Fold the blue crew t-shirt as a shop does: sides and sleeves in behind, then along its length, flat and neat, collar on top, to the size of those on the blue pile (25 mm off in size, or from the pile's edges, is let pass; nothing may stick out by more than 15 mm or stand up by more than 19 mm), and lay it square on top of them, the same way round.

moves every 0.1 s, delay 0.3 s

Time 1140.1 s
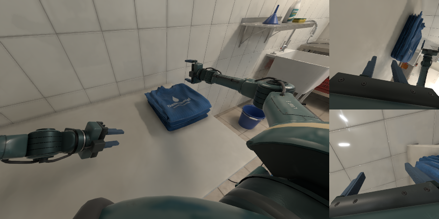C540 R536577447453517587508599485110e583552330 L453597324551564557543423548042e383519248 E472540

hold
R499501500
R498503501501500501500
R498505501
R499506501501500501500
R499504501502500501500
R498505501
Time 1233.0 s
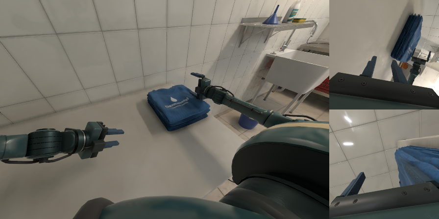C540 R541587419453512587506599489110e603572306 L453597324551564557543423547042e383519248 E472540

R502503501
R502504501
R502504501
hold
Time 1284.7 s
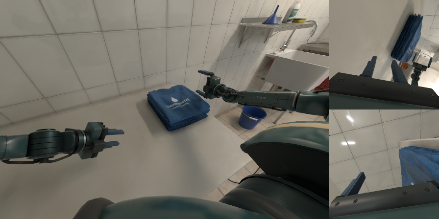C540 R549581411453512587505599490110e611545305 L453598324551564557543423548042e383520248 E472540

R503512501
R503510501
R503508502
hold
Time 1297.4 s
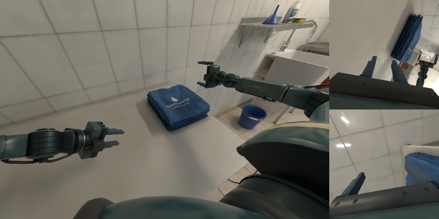C540 R552573424453520586509598483110e608549310 L453597324551564557543423548042e383520248 E472540

hold
L500500500500500500540
R500499499500499498500 L500500500500500500540
R500498497501499496500 L499499499500500500540
R500497496501498495500 L499499499500500500540
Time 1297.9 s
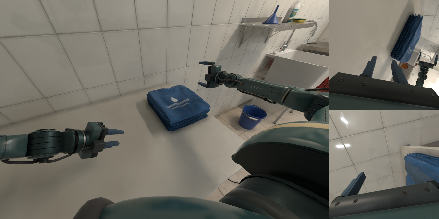C540 R552573424453520586509598483110e608550309 L453597324551564557543423548042e383520248 E472540

R500496495501498494500 L499499499500500500540
R500495494501498493500 L498499499500500500540
R500495493501498492500 L498498499500500500532
R500495493501497492500 L498498499
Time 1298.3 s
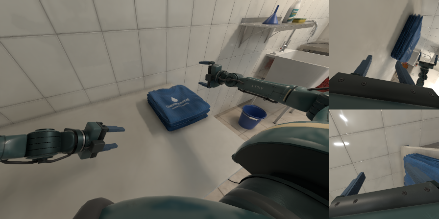C540 R553572423453522585516597484110e609548308 L453597324551564557543423548074e383519248 E472540

R499495492501497491500 L498499498
R500495491502497490500 L498499498
R500494491502497490500 L497498498
R499494490501496489500 L497497499
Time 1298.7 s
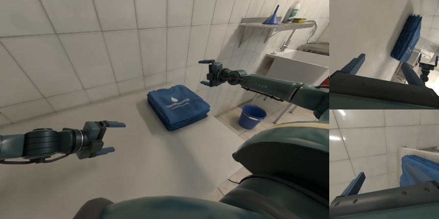C540 R553570420452526584528595486110e611545306 L452596324551564557543423547110e383518247 E472540

R500494489502496489500 L497498499
R500494488502496489500 L497498498
R499494488502496488500 L497498498
R499494488502496487500 L497497498
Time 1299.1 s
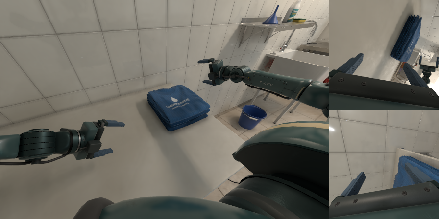C540 R553567415453532582544589490110e613542303 L451595323551564557543423547110e383516246 E472540

R499495487502496487500 L497497498
R499495486501496487500 L497498498
R499494486501496487500 L497498498
R499495486502495487500 L497497498
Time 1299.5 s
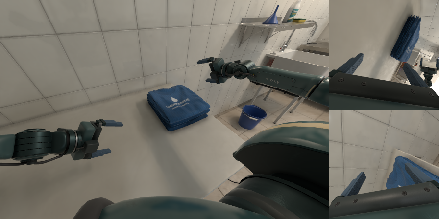C540 R553565410455538580560580496110e614539300 L450594322551564557543423547110e383514244 E472540

R499496486502494487500 L497497498
R499496485502493488500 L497498498
R498495484502492489500 L497498498
R498495484501492489500 L497497498
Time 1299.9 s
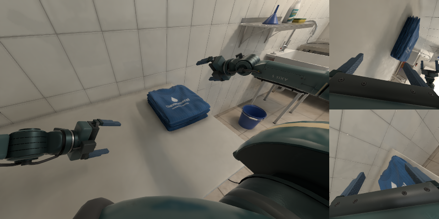C540 R552562404457545578575566503110e616536297 L448593321551564557543423547110e383512243 E472540

R497496484501493488500 L497497498
R497496484502493488500 L497498498
R497496484502492489500 L497498498
R497496484501492489500 L497497498
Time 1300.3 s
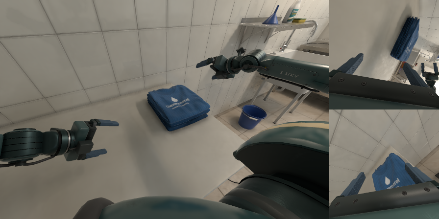C540 R552560397457551574585552513110e617533294 L447592320551564557543423547110e384510242 E472540

R497497484501493489500 L497497498
R497497484501494490500 L497498498
R497497484501493490500 L497498498
R497497485501493490500e502499495 L498498498
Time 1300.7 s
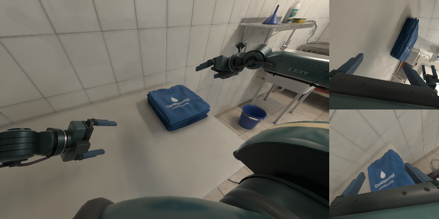C540 R550559389458557571590536524110e618530291 L446591319551564558543423547110e384508241 E472540

R497498486502494491500e502500495 L498498498
R497499486501494492500 L498498499
R497499487501495492500 L498499499
R497498488501495492500 L498499499
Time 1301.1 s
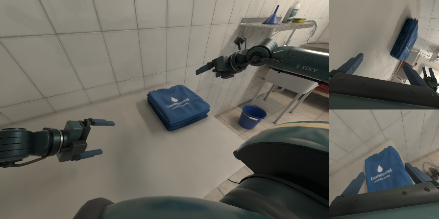C540 R549557382460562568592521534110e619529288 L445590318551564557543423547110e384506240 E472540

R497498488501495493500 L498498499
R498499489501496494500 L498498499
R498499491501496494500 L498499499
R498499492500497495500 L499499499
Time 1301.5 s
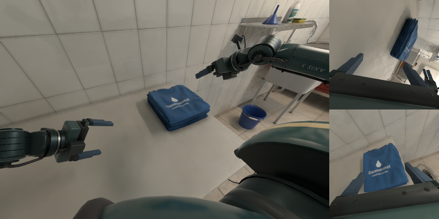C540 R548557377463565566590509542110e620528286 L444589318551564558543423547110e385505239 E472540

R498500493500497496500 L499499499
R500500496
R500500499500500499500
hold
